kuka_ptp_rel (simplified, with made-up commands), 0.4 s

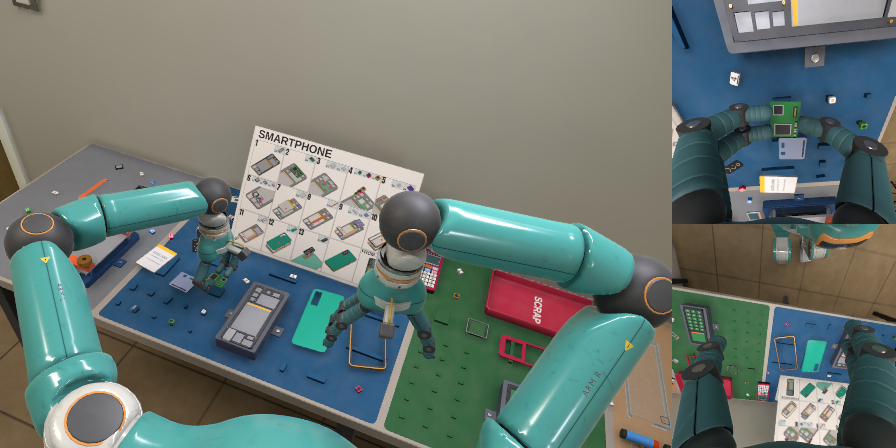R joints 149 68 -67 125 137 -98 6, 286 -103 279, 0 0 -100, 0 100 0, 126, tips 0 -75 146, 12 74 147, -12 74 147. L joints 116 71 -87 94 101 -83 27, 554 244 46, -1 1 -100, -94 35 2, 23, tips 0 22 130, 12 -19 130, -12 -18 131. Torso joints 377. Base. Camera -171 -46 881, 76 5 -65, 14 -99 9

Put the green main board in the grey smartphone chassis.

R: PTP_REL {A1 -0.04, A2 -0.10, A3 -0.06, A4 -0.02, A5 -0.06, A6 0.06, A7 0.02}
L: PTP_REL {A1 4.09, A2 -8.05, A3 0.07, A4 2.10, A5 1.17, A6 -0.75, A7 15.10}
L: GRIP(8.5)
